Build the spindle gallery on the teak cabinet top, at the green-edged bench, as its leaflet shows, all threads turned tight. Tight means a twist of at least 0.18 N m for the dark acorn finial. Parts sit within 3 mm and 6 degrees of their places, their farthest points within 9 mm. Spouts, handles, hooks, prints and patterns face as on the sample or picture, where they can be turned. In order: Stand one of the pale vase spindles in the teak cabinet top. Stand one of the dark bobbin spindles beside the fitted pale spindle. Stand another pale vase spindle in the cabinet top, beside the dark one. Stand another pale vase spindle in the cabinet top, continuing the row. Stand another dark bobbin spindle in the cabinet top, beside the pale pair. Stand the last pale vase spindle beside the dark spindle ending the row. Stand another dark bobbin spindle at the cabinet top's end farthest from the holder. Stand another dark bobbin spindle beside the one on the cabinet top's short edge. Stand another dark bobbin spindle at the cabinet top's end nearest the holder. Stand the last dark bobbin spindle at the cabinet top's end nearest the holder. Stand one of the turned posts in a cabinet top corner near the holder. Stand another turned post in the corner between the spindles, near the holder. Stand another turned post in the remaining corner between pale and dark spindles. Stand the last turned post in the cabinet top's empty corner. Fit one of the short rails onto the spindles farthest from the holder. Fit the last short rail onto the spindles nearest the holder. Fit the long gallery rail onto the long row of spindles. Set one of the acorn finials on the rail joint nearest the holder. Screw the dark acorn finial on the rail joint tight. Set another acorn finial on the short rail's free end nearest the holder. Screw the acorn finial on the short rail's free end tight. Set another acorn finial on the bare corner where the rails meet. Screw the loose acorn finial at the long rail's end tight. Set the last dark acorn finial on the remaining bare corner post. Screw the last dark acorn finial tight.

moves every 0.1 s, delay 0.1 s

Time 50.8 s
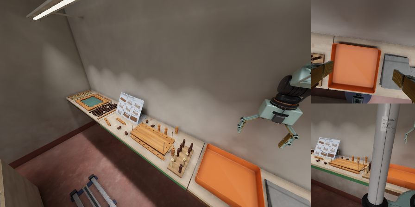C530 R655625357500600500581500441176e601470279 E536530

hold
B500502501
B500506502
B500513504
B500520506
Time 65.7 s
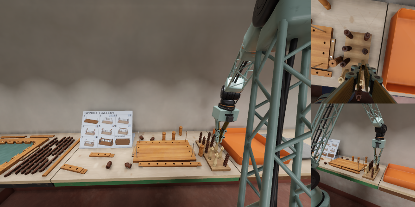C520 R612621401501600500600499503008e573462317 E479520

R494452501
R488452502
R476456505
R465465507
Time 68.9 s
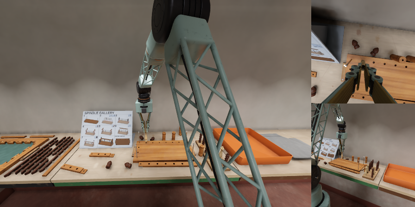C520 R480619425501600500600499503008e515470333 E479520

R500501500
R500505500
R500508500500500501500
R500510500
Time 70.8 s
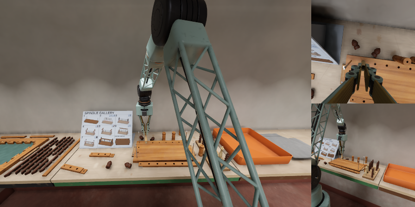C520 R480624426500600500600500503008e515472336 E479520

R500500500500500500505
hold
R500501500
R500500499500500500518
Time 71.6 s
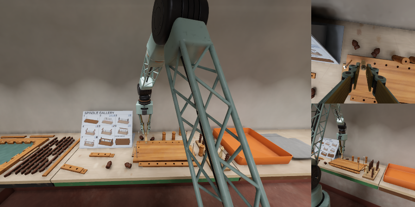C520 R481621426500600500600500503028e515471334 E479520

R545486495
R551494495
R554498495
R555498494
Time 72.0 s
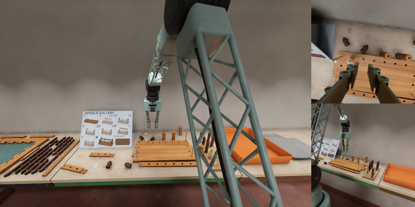C520 R494615424499600500600501503032e525466328 E479520

R555497494
R555499494
R555499495
R555498494
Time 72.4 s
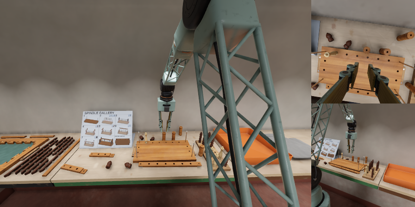C520 R520614421498600500600502503032e536463325 E479520

R555498495
R554498495
R555499495
R555498494
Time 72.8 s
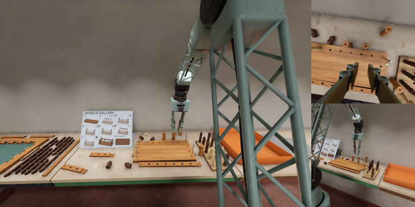C520 R544613419498600500600502503032e545461322 E479520

R555498494
R555498494
R555498494
R554499495
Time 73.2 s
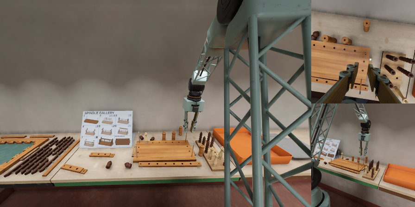C520 R567613417498600500600502503032e555461320 E479520

R552499495
R548499495
R537499496
R525499499
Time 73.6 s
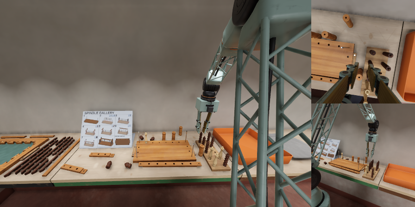C520 R588612414498600500600502503032e563462320 E479520

R512500500
hold
hold
hold
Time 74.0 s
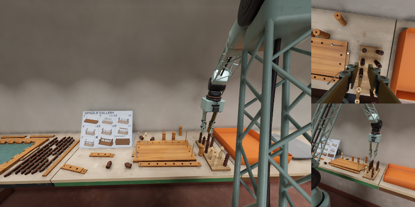C520 R595612414498600500600502503032e566462320 E479520

R499507501500500499500
R498515501
R498521501
R498521500
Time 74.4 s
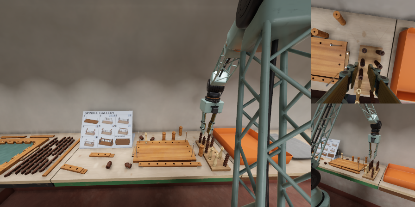C520 R595614414500600500600500503032e566463322 E479520

R499519501
R499517500
R500510500
R500504500
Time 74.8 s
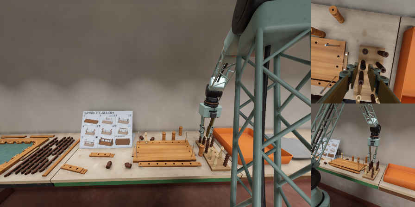C520 R594623414500600500600500503032e567465326 E479520

hold
R500500500500500500468
hold
hold
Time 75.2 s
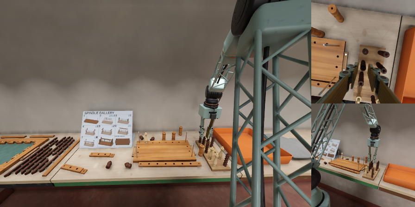C520 R594624414500600500600500503032e567465327 E479520

hold
hold
hold
R500499500
R500492500
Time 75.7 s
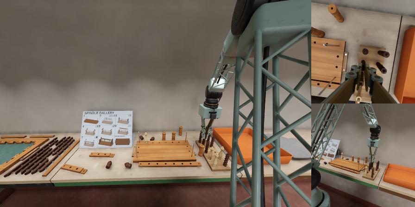C520 R594624414500600500600500503008e567465326 E479520

R498483500
R486477502
R472477504
R458485505
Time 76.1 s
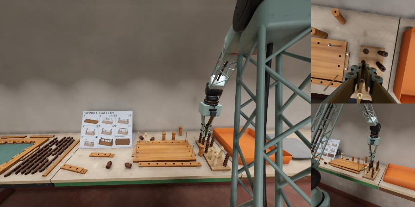C520 R592618414500600500600500503008e565463323 E479520

R450493505
R446500507
R445500507
R445500507
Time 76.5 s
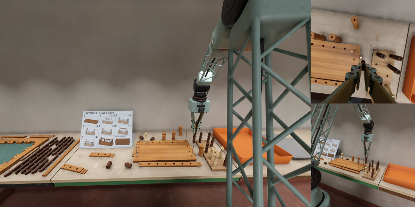C520 R573614417502600500600498503008e556462321 E479520

R445500507
R445501507
R445501506500500502500
R446501506
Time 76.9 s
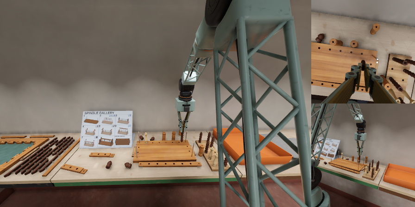C520 R549614420502600500600498503008e546462323 E479520

R445500507
R445501507
R445501507
R445500507
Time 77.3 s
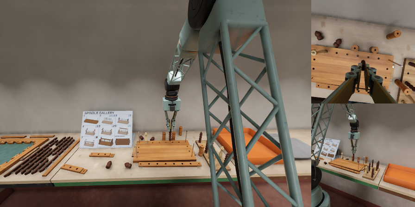C520 R526613422502600499600498503008e536463325 E479520

R445500507
R448504506
R454508506
R467512504
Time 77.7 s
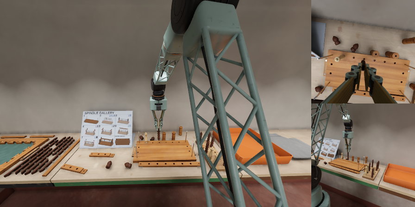C520 R504614425502600500600498503008e526466329 E479520

R482514503
R494510502
hold
hold
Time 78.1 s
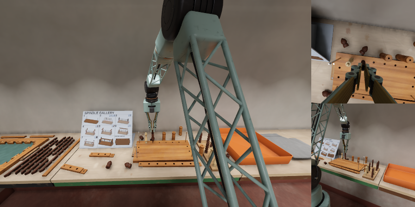C520 R494618426501600499600499503008e522468332 E479520

hold
hold
hold
R500506499
R500511499
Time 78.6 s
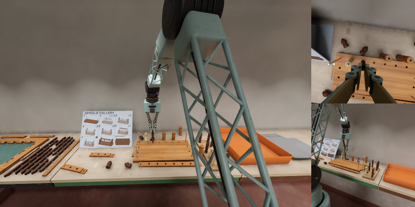C520 R494619426500600500600500503008e522468332 E479520

R500515500
R500514500
R500514500
R500514500
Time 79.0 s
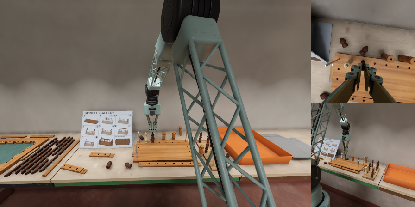C520 R494624426500600500600500503008e521470335 E479520

R500511499
hold
hold
R500507500
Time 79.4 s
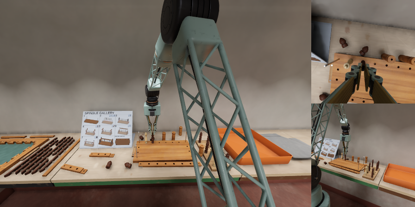C520 R494624426500600500600500503008e521470335 E479520

R500505500
R500503500
R500501500500500500510
R500501500500500500505
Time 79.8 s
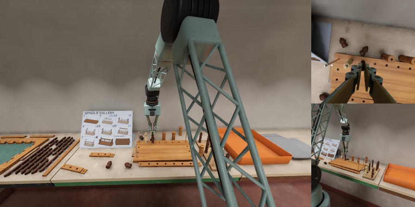C520 R494624426500600500600500503008e521470335 E479520

hold
hold
hold
hold
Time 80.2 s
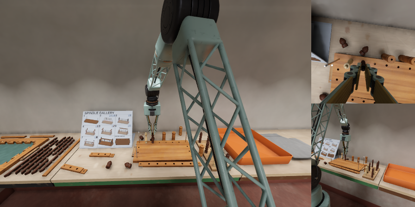C520 R494624426500600500600500503014e521470335 E479520

R500500500500500500518
R500494500
R502486499
R513479494
R527479489
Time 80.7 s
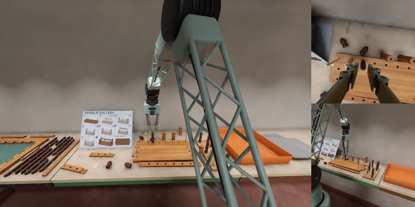C520 R494621426500600500600500503032e522469333 E479520

R539485484
R545492482
R549496481
R550497481
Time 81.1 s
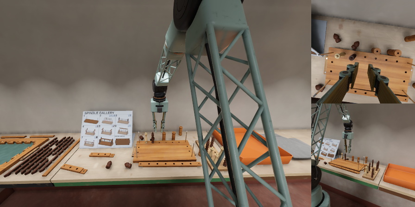C520 R509615420499600501600501503032e530463325 E479520

R550498481
R549498481
R549497480
R550497481
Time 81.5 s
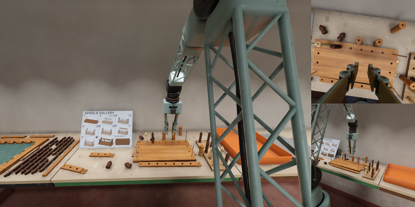C520 R530614412498600501600502503032e540459317 E479520

R550497481
R549498481
R549498481
R550498480
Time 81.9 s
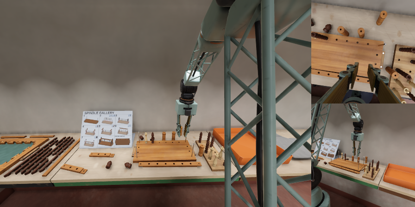C520 R551613404498600501600502503032e548456309 E479520

R550498481
R549497481
R549498481
R549498481
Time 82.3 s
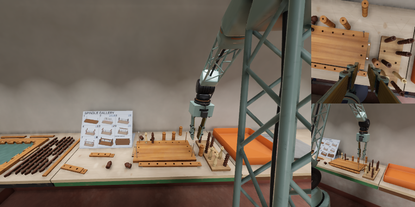C520 R571612396498600501600502503032e555455303 E479520

R547501482
R542505484
R529510489
R516512494
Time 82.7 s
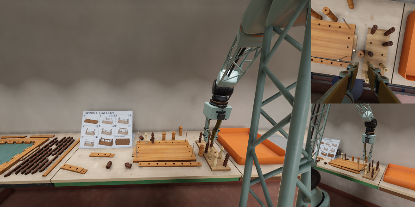C520 R591612388498600501600502503032e561454300 E479520

R506509498
hold
hold
hold
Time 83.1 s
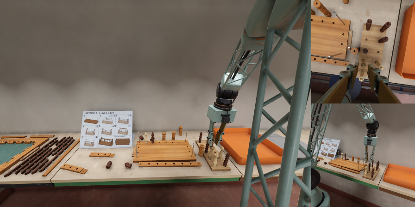C520 R595615386499600500600501503032e563455302 E479520

R500505501
R499510501
R500515501
R500515500
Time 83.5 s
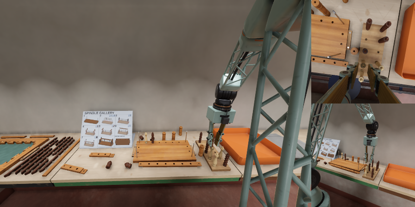C520 R595617386500600500600500503032e563455303 E479520

R500514500
R500512500
R500507500
R500503500
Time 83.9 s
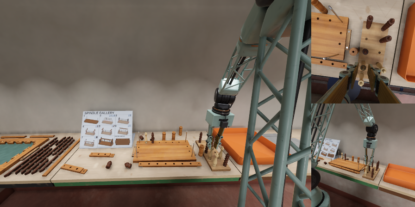C520 R595623387500600500600500503032e565457307 E479520

hold
R500500500500500500468
hold
hold
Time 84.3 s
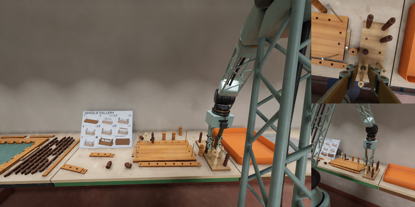C520 R595624386500600500600500503031e565457308 E479520

hold
hold
hold
R500496500
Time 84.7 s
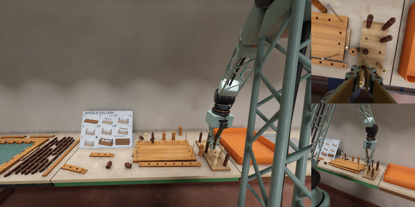C520 R595624386500600500600500503008e565457308 E479520

R500488500
R500476500
R500465500
R494458502
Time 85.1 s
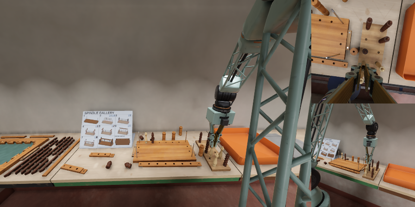C520 R595617387500600500600500503008e563456304 E479520

R485456507
R473465512
R462480518
R454496522
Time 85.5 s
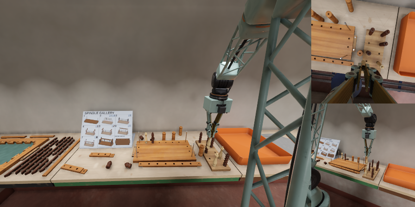C520 R587601390501600500600499503008e558453295 E479520

R452505523
R452510523
R452513522
R452514522
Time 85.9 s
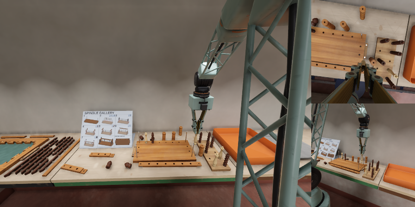C520 R567602399502600499600498503008e552454301 E479520

R452514522
R452514522
R452514522
R452514521
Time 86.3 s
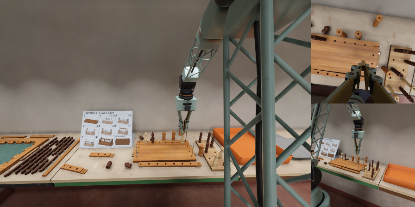C520 R547608409502600499600498503008e546457310 E479520

R453514522
R453514522
R452514522
R453513522
